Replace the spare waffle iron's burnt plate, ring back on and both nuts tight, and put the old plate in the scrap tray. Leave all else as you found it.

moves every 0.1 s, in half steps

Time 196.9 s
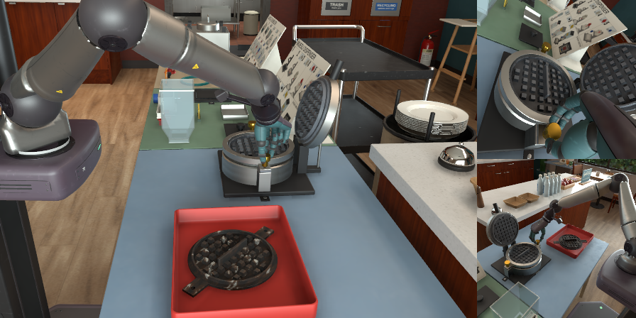C526 R521617497498600499544501590020t515530624i523566625m506565625r490541558l478541552e456520421

R496500500500596498500t503517494i499494498m500492497r499501499
R498500500500580498500t503518494
R498502500500572500500r499501499
R498500500500564498500r500502499
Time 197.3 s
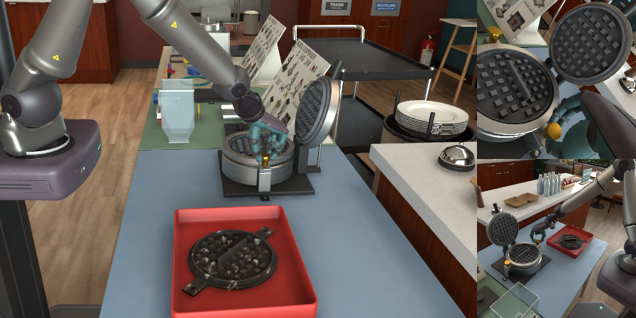C526 R521617497499600500584501554020t515531624i523566624m506565624r490542557l478542551e448501447

R498500500498558498500
R498500502498554500500
R498500502498552500500
R498500502498552500500
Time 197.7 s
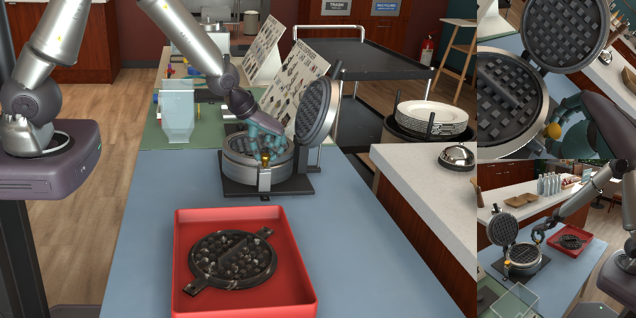C526 R521617497499600501597501522020t515531624i523566624m506565624r490543556l478542551e441497473

R498502500498556500500e457516647
R498502502498562500500e457528643
R500500502498566500500
R500500500496570500500
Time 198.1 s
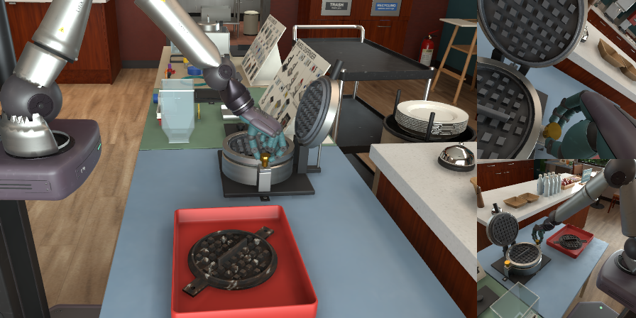C526 R521617497499600502600501491020t515531624i523566624m506565624r490543556l478542551e434500496

R500500500496588500500e462564634
R500500500496610500500
R500500502496624500500
R500500502496630500500
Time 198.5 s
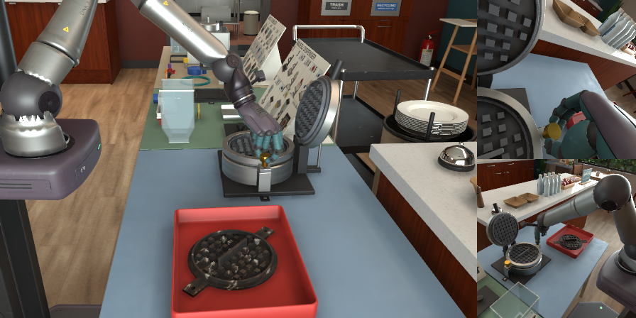C526 R521616498500600501573501432020t516530624i523566624m506564624r490543556l478542551e428512518

R500502500498632502500
R500502500498632502500
R500502500498632502500
R498502500498626504500t502514496i499496499m500495498
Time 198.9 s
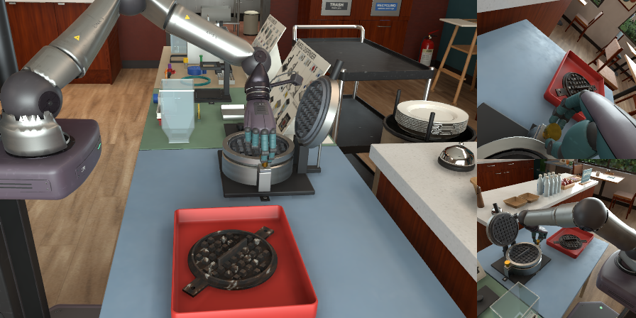C526 R522616498501600501502501400020t514530624i523565624m506564624r490543556l478542551e437528527

R498500500498592504500t501505499i500499500m500498500
Rt501499500i500501500m500501500
R496500498500480502500t501497500i500503500m500503500
R496502500500422502500t501497500i500504500m500503500
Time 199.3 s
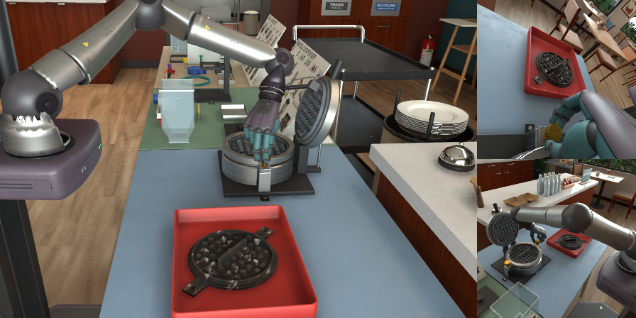C526 R522617498501600500463500407023t514528624i523566624m506566625r490543556l478542551e445534525

R494500501500384500500t501498500i500502500
R494498501500370500500i500499500
R494498501500366500500
R496498500498366500500
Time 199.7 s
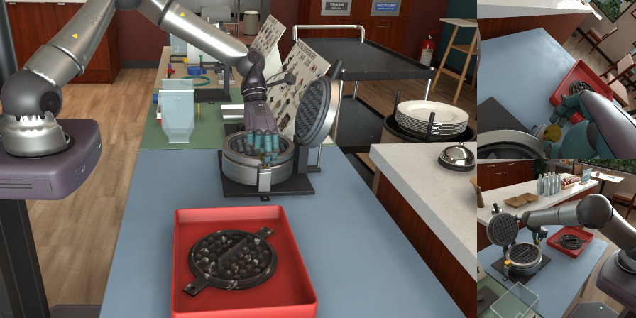C526 R522617497500600501537501407028t515525624i523568624m506568625r490543556l478542551e432521525

R496498500498366498500
R496500500500370498500
R496498500500386498500
R498498500500404498500t500498500i500501500m500501500r500499502l500499501
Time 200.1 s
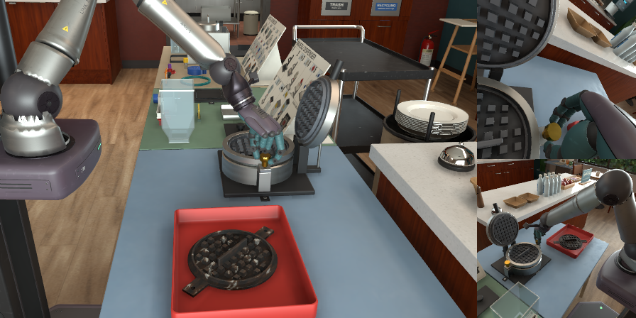C526 R521617497499600500591501459028t515525624i523567624m506568625r490543556l478542551e430506509

R498496502500416498500m500502500r500500503l500500503
R498496500502426498500r500500503l500500503
R498496498502436500500i500502501r500500503l500500503
R500496498502442500500r500500503
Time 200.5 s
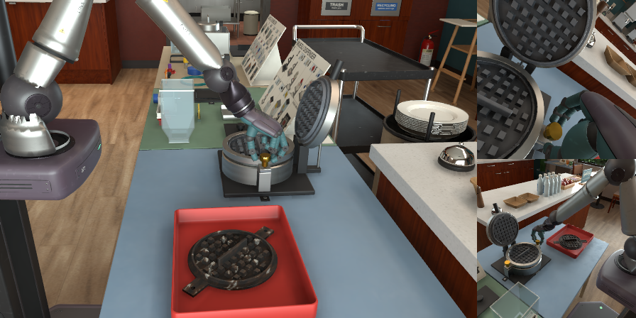C526 R521617497499600500600501505031t515523624i523569625m506570625r490543559l478541554e438498486

R500496500502446500500r500497504l500500502
R500494498502446498500r500498504l501498503
R500494498502446498500r500498503l501498503e534518350
R500496498502444500500r500500502l501499503
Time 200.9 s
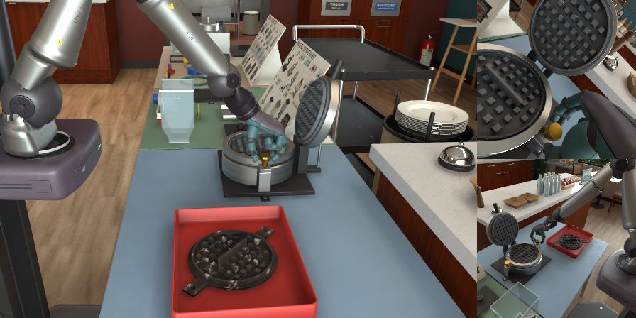C526 R521617497500600499593501538032t515523624i523570625m506570625r490540564l478539558e445498462

R500496498502442500500i500501500r500500502e536548346
R502496498502440500500l500500501e533558352
R500496498502432500500
R500498500502410500500e543618339
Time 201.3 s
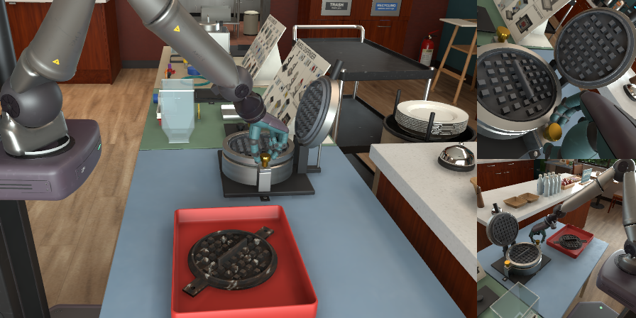C526 R521617497499600499573501569032t515523624i523571625m506570625r490540566l478539559e451507436

R502496498502388500500
R504494496504374500500
R502496496504370500500
R500500498502368500500
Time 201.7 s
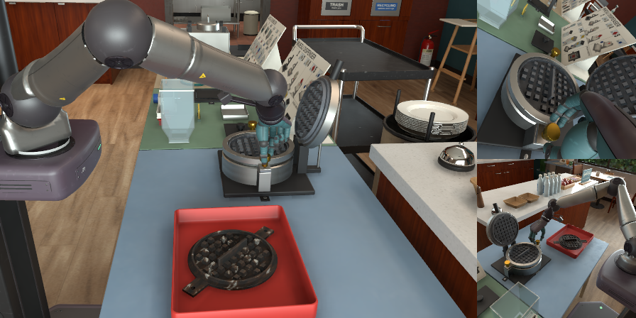C526 R522616497500600500510500599033t515523624i523571625m506570625r490540566l478539559e461533415

R498502500502366500500
R496502502500366502500
R496502502500378502500t500504500i500495500m500496500
R496500504498414502500
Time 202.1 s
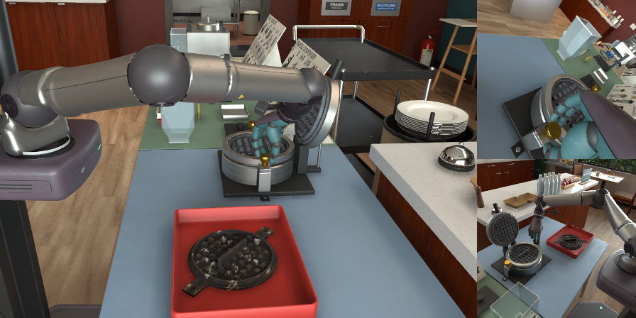C526 R522617497501600501437499577031t515524624i523570625m506569625r490540566l478539559e474548424

R496500504498452502500t500504500i500495500m500496500
R496500500498480500500t500503500i500501500m500502500
Rt500503501
hold
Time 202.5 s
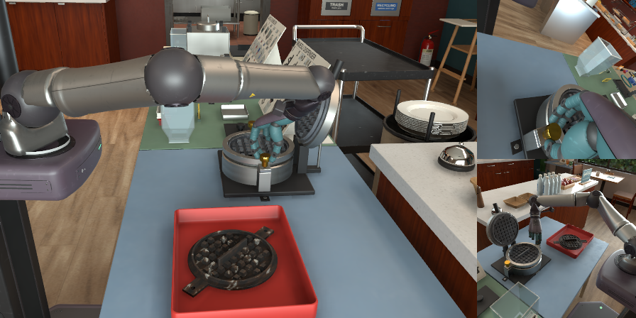C526 R522617497500600501422500562026t515528624i524569626m506569625r490540566l478539559e477550430

Rt500504500
Rt500502499i500499500
Rt501510497i500495499m500496499r500500499l501500499
Rt501517495i499491498m500493498r500500497l501500497
R496498502t501517495m500493498
Rt501517494i499492498r500500497l501500497
